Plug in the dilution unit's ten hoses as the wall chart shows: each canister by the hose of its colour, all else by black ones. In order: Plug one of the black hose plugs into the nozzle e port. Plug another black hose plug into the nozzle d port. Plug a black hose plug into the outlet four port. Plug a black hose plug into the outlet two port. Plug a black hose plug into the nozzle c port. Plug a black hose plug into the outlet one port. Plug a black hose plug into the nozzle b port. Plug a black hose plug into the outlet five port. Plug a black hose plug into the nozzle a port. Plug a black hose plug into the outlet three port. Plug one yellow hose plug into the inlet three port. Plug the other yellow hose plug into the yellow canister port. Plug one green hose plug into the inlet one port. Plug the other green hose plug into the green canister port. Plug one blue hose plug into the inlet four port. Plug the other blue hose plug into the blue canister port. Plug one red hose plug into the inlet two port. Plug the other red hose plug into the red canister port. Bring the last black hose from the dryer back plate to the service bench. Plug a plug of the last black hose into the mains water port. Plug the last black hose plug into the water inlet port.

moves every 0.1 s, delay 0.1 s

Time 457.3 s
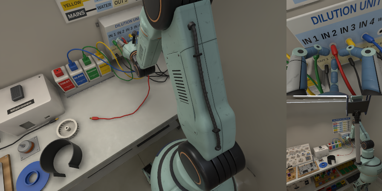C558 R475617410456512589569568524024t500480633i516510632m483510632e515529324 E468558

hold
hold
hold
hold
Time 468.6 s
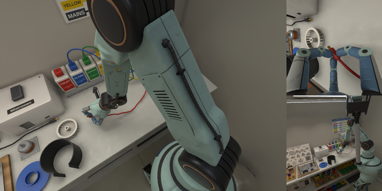C558 R436657321437578498578563504012t500488631i514505632m486506632e497525306 E468558

R500458500510479503500
R500458500511479502500
R500460501511480502500t500500501
R499463502512481501500
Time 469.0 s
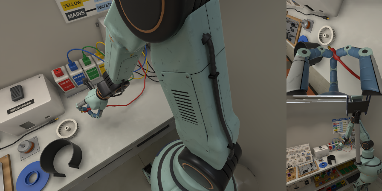C558 R436639320435576491569563536012t500488631i514506632m486506632e508515299 E468558

R497464503514481500500
R492467505515481500500m513498492
R488469509515482499500
R484473513516483498500
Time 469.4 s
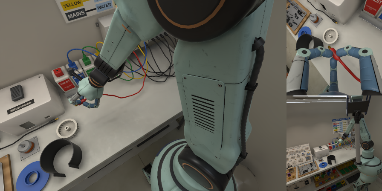C558 R434623322438577489554553566013t500487632i514506632m486506632e517509291 E468558

R481477515516483497500
R477482518517484496500
R475485520518484496500
R475487520517485495500
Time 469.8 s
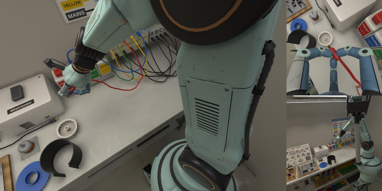C558 R426612329444583493535531588013t500487632i514506632m486506632e516509289 E468558

R475488520518486495500m513499491
R474490521519487495500
R474490522519487494500t500499500
R475492524520489494500
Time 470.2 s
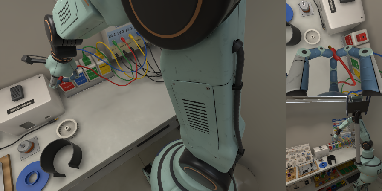C558 R415607338451587505516503599013t500487632i514506632m486506632e509512292 E468558

R475494526521489494500
R476497527521490493500
R477500529521492492500
R477504530521492492500
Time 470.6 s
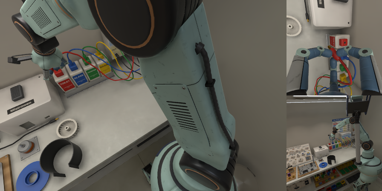C558 R404604350458587524497473596013t500486632i514506632m486506632e500517294 E468558

R479507530521492492500i487497491
R481512529521492491500
R483518526520492491500
R487522520517493491500
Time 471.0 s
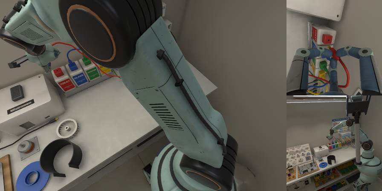C558 R395607363465582545481446582014t500486632i514506632m486506632e489526297 E468558

R492524512513494491500m514499491
R497521505508496494500
R500517502
R501510500
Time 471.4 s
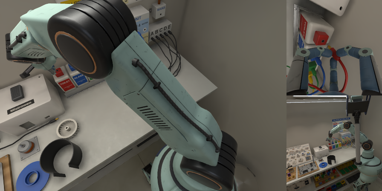C558 R391616370469576557466435568014t500486632i514506632m486506632e482533299 E468558

R501504500
hold
hold
R501502499502500499500
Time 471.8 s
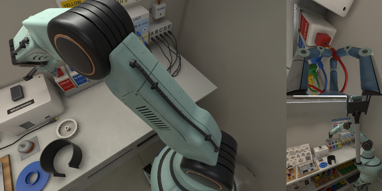C558 R391619370469576558467435568014t500486632i514506632m486506632e481534300 E468558

R501504498505500498500m514500492
R501505497506500498500
R501505497505500498500
R500505498
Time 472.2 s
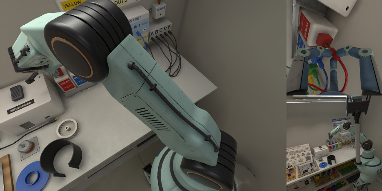C558 R391620369471572563465431563014t500486632i514506632m486506632e480535299 E468558

R500506499501500500500
R500506500
R500505500
hold
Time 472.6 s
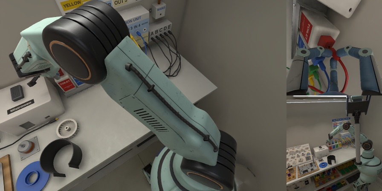C558 R391623369471571564465430562014t500486632i514506632m486506632e479536298 E468558

hold
hold
R500504500t500504499i483494487m518497488
R500506500i482494486m519497487
R500507500m519496487
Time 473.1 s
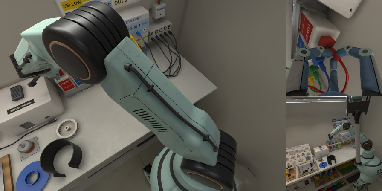C558 R391623369471571564465430562014t500487631i514507632m486507632e478536299 E468558

R500507501m518496487
R500506501
R500505501
hold
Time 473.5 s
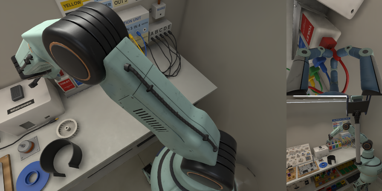C558 R391624369471571564465430562013t500488631i514507632m486507632e478536299 E468558

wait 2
Rt500501500i490496494m510497494
Rt500499500i499500500m501500500
Rt500498500i502501500m498501500
Rt500496500i503502500m497502500
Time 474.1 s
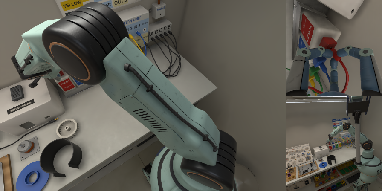C558 R391624369471571564465430562013t500488631i514508632m486507632e478536299 E468558

Rt500496500
Ri502501500
hold
hold
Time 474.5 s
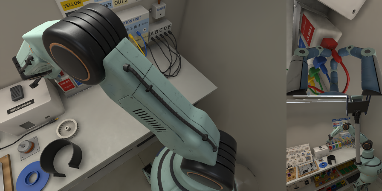C558 R391625369471571564465430562020t500483631i516509632m483509632e478537299 E468558

R500498501496500498500
R500494502489500495500
R500491502484501494500i499500500
R499490502483501494500t500499501
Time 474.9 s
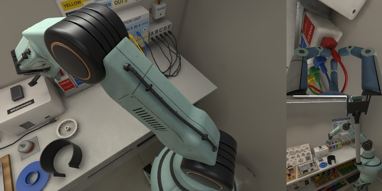C558 R391624369474577559462436567021t500483631i517509632m483509632e478537300 E468558

R498490502483500493500t500498501i500500501
R498491502482500493500
R499491502482500493500m500501501
R499490503483500493500
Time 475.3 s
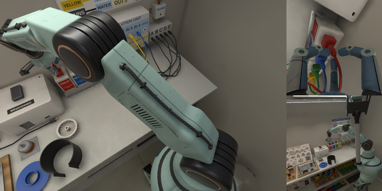C558 R391620370483592537458460581022t500482632i517509633m483509632e476544306 E468558

R500493502487500495500
hold
R501499501498500499500
hold
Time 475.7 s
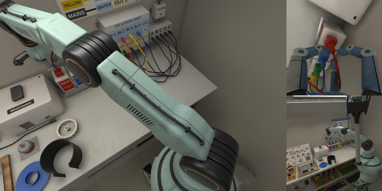C558 R391618369490598519455478587022t500481632i517509633m483509633e471556311 E468558

hold
hold
hold
Rt500505501i495498500m505498500
hold
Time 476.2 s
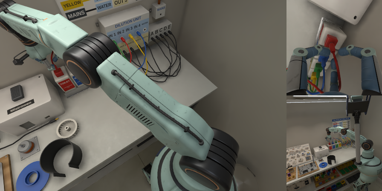C558 R391617370490598518455479587022t500481632i517509633m483510633e471558312 E468558

Ri495497499m505497499
Rt500505500i495497500m505497500
Rt500505500i495497500m505497500
Rt500505500m505497500
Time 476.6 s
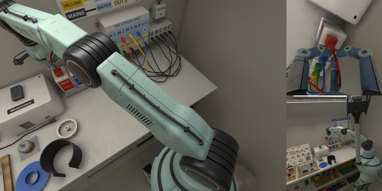C558 R391617370490598518455479587011t500487633i512507633m488507633e471558312 E468558

Rt500505499i495497499m505497499
Rt500505499i495497499m506497499
Rt500506499i494497499m502499499
R500504500t500506499i498500499
R500507500t500504497i495497496m506497496
